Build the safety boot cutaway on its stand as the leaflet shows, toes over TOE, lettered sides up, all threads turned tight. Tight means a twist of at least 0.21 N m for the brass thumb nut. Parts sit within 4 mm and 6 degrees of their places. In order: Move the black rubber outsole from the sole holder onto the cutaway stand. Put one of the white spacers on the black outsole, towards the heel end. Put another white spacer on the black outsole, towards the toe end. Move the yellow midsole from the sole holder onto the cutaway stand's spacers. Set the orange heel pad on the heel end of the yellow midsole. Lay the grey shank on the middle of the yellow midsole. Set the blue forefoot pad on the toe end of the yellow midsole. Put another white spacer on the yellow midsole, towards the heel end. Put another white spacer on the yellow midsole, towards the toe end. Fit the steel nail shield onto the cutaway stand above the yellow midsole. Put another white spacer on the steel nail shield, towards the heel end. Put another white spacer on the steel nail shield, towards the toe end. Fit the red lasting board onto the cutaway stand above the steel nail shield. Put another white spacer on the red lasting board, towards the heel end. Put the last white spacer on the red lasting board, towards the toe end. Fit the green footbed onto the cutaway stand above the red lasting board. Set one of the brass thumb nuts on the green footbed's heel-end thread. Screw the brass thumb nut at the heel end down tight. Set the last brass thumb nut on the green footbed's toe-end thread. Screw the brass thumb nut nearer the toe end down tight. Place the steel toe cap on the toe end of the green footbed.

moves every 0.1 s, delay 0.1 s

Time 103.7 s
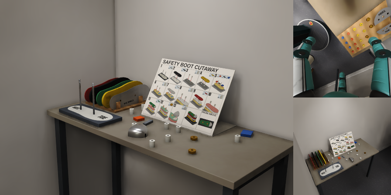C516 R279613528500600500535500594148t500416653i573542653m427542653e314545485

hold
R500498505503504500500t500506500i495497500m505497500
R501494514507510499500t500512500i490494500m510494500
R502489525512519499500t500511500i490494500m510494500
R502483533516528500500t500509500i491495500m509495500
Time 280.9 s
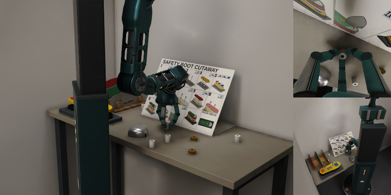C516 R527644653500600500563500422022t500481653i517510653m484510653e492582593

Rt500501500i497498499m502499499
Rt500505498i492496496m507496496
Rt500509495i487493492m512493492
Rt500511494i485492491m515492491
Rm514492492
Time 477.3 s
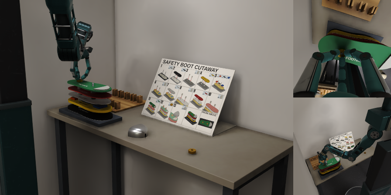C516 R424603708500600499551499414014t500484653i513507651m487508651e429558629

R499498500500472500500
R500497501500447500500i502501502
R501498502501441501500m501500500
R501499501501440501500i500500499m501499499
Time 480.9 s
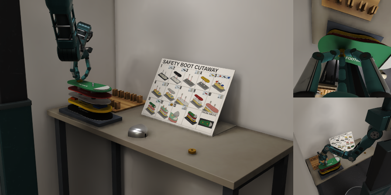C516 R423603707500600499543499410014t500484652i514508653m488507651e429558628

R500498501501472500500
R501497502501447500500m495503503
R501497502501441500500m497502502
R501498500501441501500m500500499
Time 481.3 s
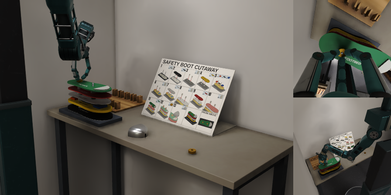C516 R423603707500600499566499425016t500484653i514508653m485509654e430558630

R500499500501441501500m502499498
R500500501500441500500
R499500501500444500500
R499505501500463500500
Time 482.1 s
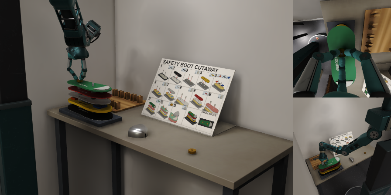C516 R424604708500600501599500511014t500484653i514508652m487507651e433546646

R499507500500561501500
R499507500500562500500m498501503
R499507500500561500500
R499507500500561500500
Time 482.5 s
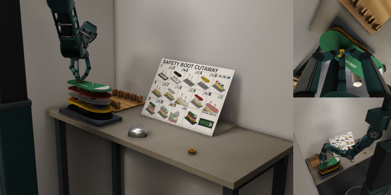C516 R424604707500600499575499434014t500484653i514508652m488507651e432556633

R499507501501557500500m497502503
R499507502502538500500
Rm496503504
R500507502501504500500m495503504
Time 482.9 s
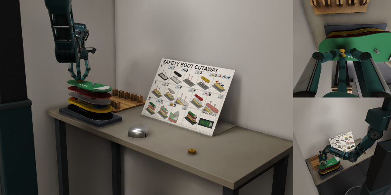C516 R423604707500600500522500402014t500484653i514508653m488507651e427559626

hold
Rm494503504
R500507502500497500500m494504504
R500502501500478500500m493504504
R501498501500456500500
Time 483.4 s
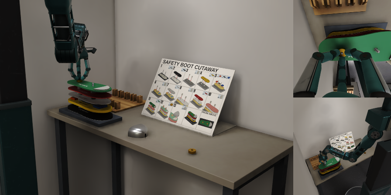C516 R423603707499600500523500403014t500484653i514508653m488507652e427559626

R501498501500444500500m492504504
R500498501501441500500m495503502
R500498500501440500500m502499498
R500498500501440501500m504498497
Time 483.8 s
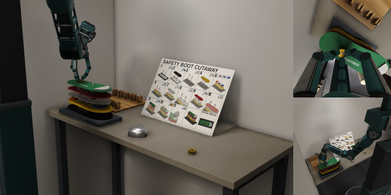C516 R423603708500600499580499440019t500484653i514508652m482511655e431556632

R500499501501441501500m504498498
R500501501500445501500
R500506501500464500500
R500509500500489500500
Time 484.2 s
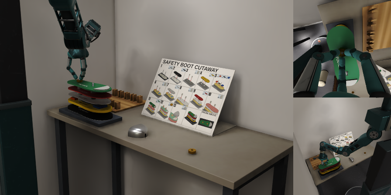C516 R423603708500600500598500518016t500484653i514508652m486508653e434547645

R500509500500521500500
R500508500500545500500
R499508500500558500500
R499508501500561500500
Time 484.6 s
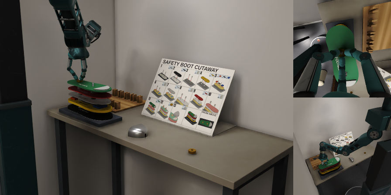C516 R424604708500600500599500511015t500484653i514508652m487507651e434549643

R499508501500561501500
R499508501501561500500
R499508501501561500500m498501502
R499507501501554500500
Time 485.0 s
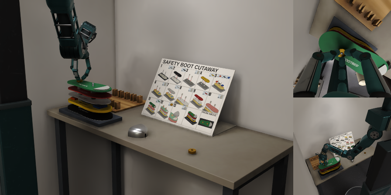C516 R424604707500600499568499427014t500484652i514508652m487507651e431557631

R499502501501515500500m498501503
R500498501501472500500
R501497502501447500500m497502503
R501498501501441500500m496502502
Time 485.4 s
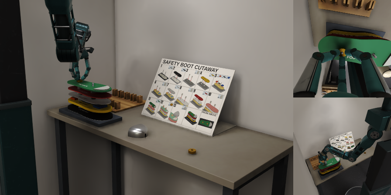C516 R423603707500600499549499413015t500484653i515509653m488507652e429559628

R500498501501440500500m499500500
R500499500501440501500m501500499
R500499501500441501500
R500501501500445500500
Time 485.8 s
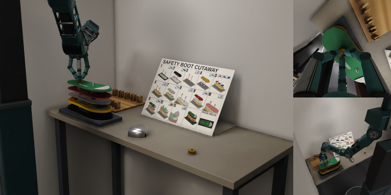C516 R423603708500600500595500468016t500484653i514508652m485509654e433552638

R500505501500464500500m500500499
R500509500500489500500m500500499
R500508500500520500500
R500507500500545500500m501499500
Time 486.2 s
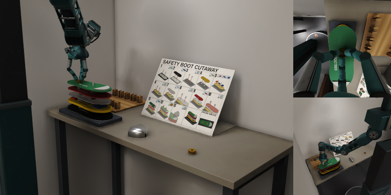C516 R423604708500600500596500529016t500485652i514508652m485508652e433545647

R500507500500558500500
R500507500500561500500
R500507500500562500500t500499500
R500507500500562501500m502499500
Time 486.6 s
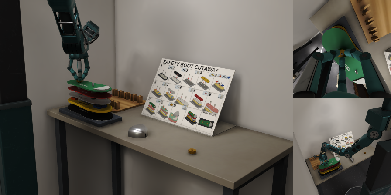C516 R423604708500600500592500461016t500485652i514508652m485508652e432554636

R500507500500561501500
R500506500501553500500i500500501m502499501
R499502500501514500500
R500497500500472500500
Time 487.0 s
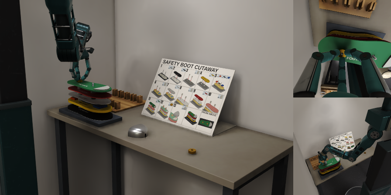C516 R423604708500600499543500410016t500484652i514508652m485508652e428559627

R501497501500447500500
R501497502501441501500
R500499501501441501500m499500499
R500499501501441501500i500500499
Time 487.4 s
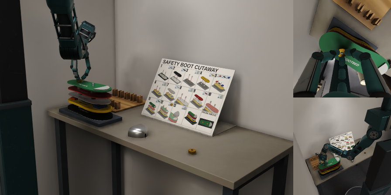C516 R423603707500600499580499440015t500484652i514508653m487508653e431556632

R500499501501440500500
R500500501500444500500
R499505500500464500500
R500509500500489501500
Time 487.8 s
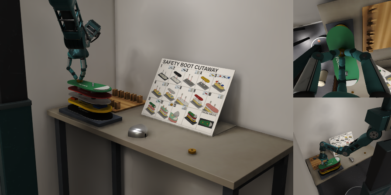C516 R423603708500600501600500509015t500484652i514508652m487508652e433547645

R500508500500521500500
R500508500500545500500
R499507500500558500500t500501500m498501502
R499507500500561501500m498501503
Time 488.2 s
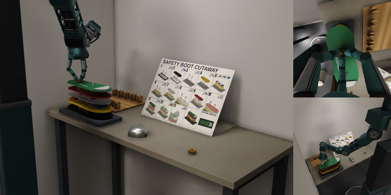C516 R424604708500600500600500501015t500484652i514508652m488507651e433549643

R499507500500561501500
R499507500500561500500m497501503
R499508500500561500500m497502503
R499507501501554500500
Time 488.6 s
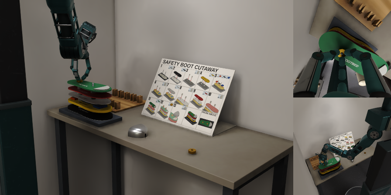C516 R424604707500600499568499427014t500484652i514508652m488507651e431557631

R499502501501515500500m496502504
R500498501501472500500m495503504
R501497501501447500500
R501498501501441500500
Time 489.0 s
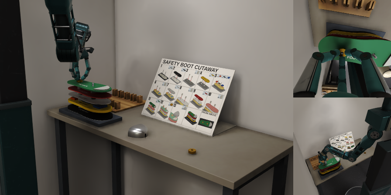C516 R423603707500600499549499413014t500485652i515508652m488507653e429559628

R501499500501440500500
R500499500501440501500m502499498
R500499501500441501500
R499500502500445500500
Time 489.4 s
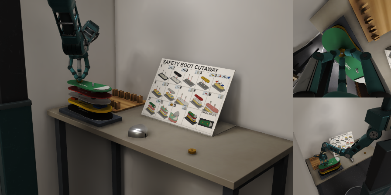C516 R424603707500600500598500478017t500485652i514508652m484509654e433552638

R499505501500464500500
R500510500500489500500
R501509499500520500500
R500508500500545500500
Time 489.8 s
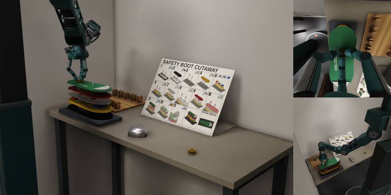C516 R423604708500600500596500529015t500485652i514508652m487508651e433545647

R499508500500558501500
R499508501500561501500m498501502
R499508500500561500500t500499500
R499508500500561500500m497501503
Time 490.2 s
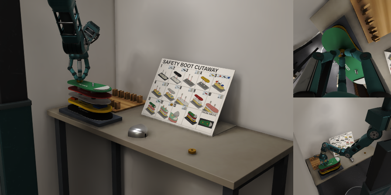C516 R424604707500600500596500471014t500485652i514508652m488507651e433554636

R500508500500561500500t500499501
R500507501501558500500
R500507502501538500500i499499501m496502504
R500507502501516500500i499500500m496503504
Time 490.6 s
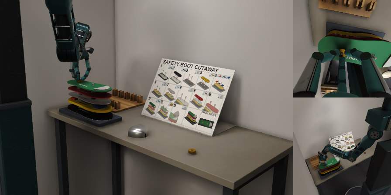C516 R423604707500600499543499410014t500484652i514508652m488507651e428559627

R500508502501504500500m495503504
hold
Rm494503504
R500507501500497500500
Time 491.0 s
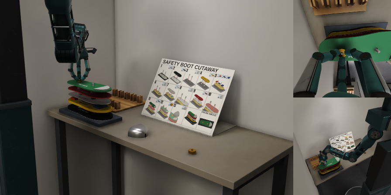C516 R423604707499600500521500402014t500484653i514508653m488507652e427559626

R500503501500477499500m494504504
R500499501500456499500m493504504
R501498501500444500500
R501499500501441501500m493504504
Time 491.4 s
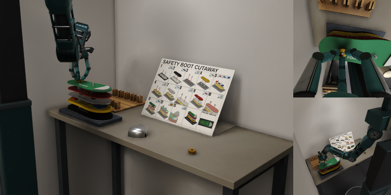C516 R423603708501600499549499413015t500484653i514508653m487507653e429559628

R501499499501440501500m496502501
R500499500501440501500m503499498
R500499501500441500500m504497497
R500501502500445500500
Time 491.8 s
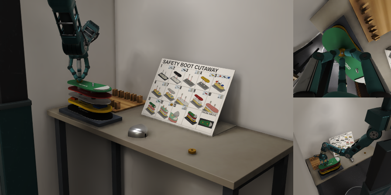C516 R423603707500600500598500478018t500484653i514508652m482510655e433552638

R500505501500464501500
R500509500500489501500m501499499
R500508499500521500500
R500507499500545499500t500500499
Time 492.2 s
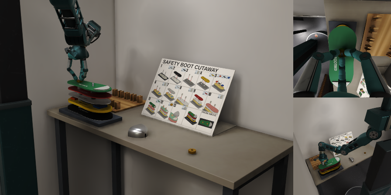C516 R423604708499600500596500529016t500484653i514508652m486508652e434545647

R500507499500558500500
R500507500499561501500t500501500
R499507500500561501500
R499507499500561500500i500500501m501499501
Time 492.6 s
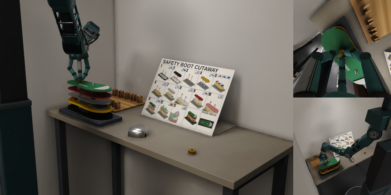C516 R424604708500600500592500461016t500484652i513508652m486508652e433554636

R499507499500561500500
R499507500500558500500i500500501
R499507501501538500500
R499507501501516500500
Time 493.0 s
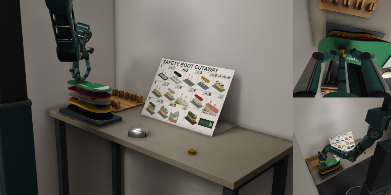C516 R424604708500600499534499406015t500484652i513508652m486508652e428559627

hold
Rm502499500
R499506501500498500500t500497500i503502500m499500500
R499502501500478500500t500490500i509505500m494504500
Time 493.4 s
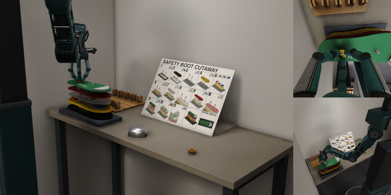C516 R424604707500600500521500402015t500485652i513508652m486508653e427559626

R499498500500457500500t500485500i514508500m489506500
R500496501501444501500t500486500i513508501m489507501
R501496501501441501500t500495500i505503500m494503500
R501498500501440501500t500501500i499500500m499501500
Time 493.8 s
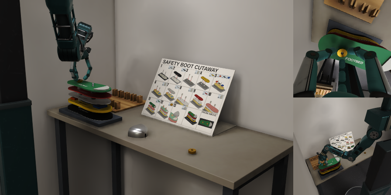C516 R423604708500600499566499425039t500471652i525514652m477513653e430558630

R500499501501440500500t500503500
R500501502500441500500
R500504502500445500500t500501500
R500506501500464501500
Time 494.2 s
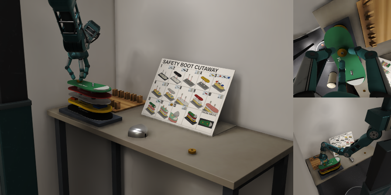C516 R423603708500600500600500499039t500472652i524514652m476514653e433550642

R500508499500485501500
R500508499
R500506499
R500503500
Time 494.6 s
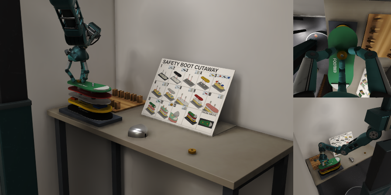C516 R423606708499600500595501531039t500472652i524514652m476514653e434545647

hold
hold
Rt500505500i496498500m504498500
hold
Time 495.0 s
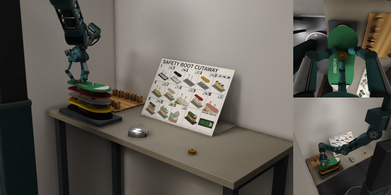C516 R423607708499600500595500530039t500472652i524514652m476514652e433545647

Rt500505500i496498500
Rt500505500i496498500m504498500
Rt500504500i496498500m504498500
Rt500499500i496498500
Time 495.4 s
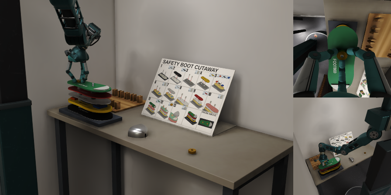C516 R423607708499600500595500530030t500478652i520512652m480512652e433545647

Rt500501500i499500500m501500500
Rt500513494i485492492m514492492
Rt500525487i472484481m528484481
Rt500531481i464479471m536479471
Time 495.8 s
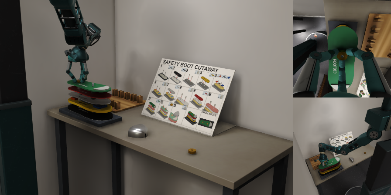C516 R423607708499600500595501530023t500481652i517510652m482510652e433545647

R501501500500507500500t500529482i465480472m535480472
R501501500500518500500
R501501500500532500500t500528483i466481473m535480473
R501501499500545500500
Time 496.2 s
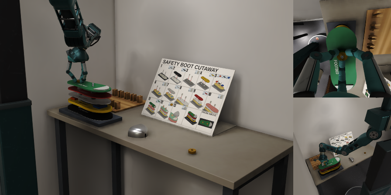C516 R423607708500600500599500515021t500482651i516509651m482510651e434547646

R501500499500549500500
R501500499500544500500
R500500499500537500500
R500500499500534500500
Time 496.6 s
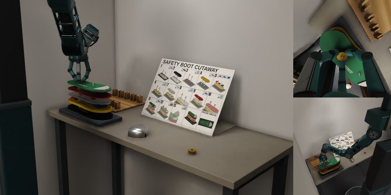C516 R423607708500600500589500455021t500482651i516509651m482510651e432554635

R500500499500532500500
R500500499500532500500
R500500499500532500500
R500500499500532500500i466482473m536480472
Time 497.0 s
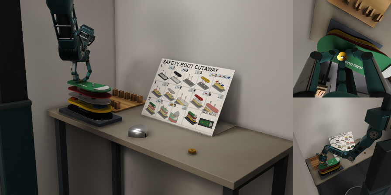C516 R423607708500600500561500421021t500482651i516509651m482510651e430558629

R499500499500530500500i466482473m536480472
R499500499500528500500i466482473m536480472
R499500499501521500500i466482473m536480472
R499500499500511500500i466482473m536480472
